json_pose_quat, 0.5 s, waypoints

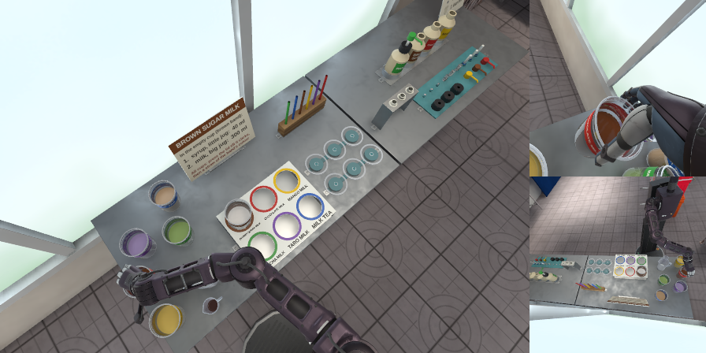R 642 32 177, 0 0 -100, 96 27 0, 81, tips 11 -10 103, 18 97 100, 2 88 104, -13 84 101, -24 94 81. Base. Camera 308 -147 1186, 20 -32 -93, -82 -58 2
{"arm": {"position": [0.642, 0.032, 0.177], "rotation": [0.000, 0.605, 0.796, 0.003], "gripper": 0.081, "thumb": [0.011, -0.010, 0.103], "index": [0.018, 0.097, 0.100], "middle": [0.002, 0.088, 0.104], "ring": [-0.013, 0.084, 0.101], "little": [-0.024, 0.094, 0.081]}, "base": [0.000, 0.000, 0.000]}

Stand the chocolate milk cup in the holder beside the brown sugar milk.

{"arm": {"position": [0.631, -0.003, 0.297], "rotation": [-0.002, 0.603, 0.797, -0.002], "gripper": 0.075, "thumb": [0.008, 0.004, 0.106], "index": [0.018, 0.097, 0.099], "middle": [0.003, 0.080, 0.104], "ring": [-0.012, 0.076, 0.102], "little": [-0.024, 0.096, 0.079]}}
